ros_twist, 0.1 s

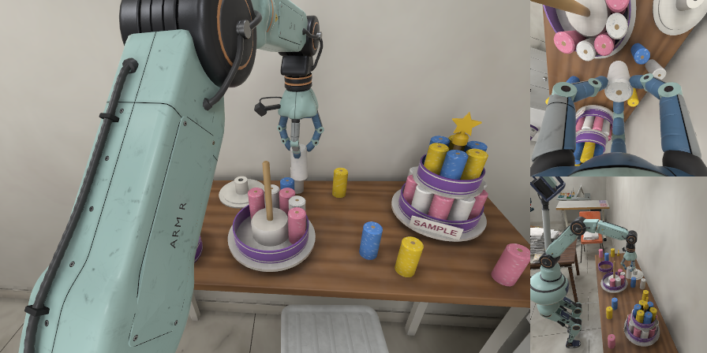R 550 -162 225, 0 -1 -100, 99 -15 0, 36, tips 0 -26 146, 23 13 146, -22 13 146. Base. Camera -82 -164 559, 83 12 -55, 10 -99 -7

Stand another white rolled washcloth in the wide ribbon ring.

twist: {linear: {x: -0.073, y: 0.224, z: 0.034}, angular: {x: 0.02, y: -0.01, z: -0.50}}
gripper: {position: 0.021}
thumb: {thumb_x: 0.000, thumb_y: 0.000, thumb_z: 0.000}
index: {index_x: 0.000, index_y: 0.000, index_z: 0.000}
middle: {middle_x: 0.000, middle_y: 0.000, middle_z: 0.000}
cmd_vel: {linear: {x: 0.000, y: 0.000}, angular: {z: 0.00}}
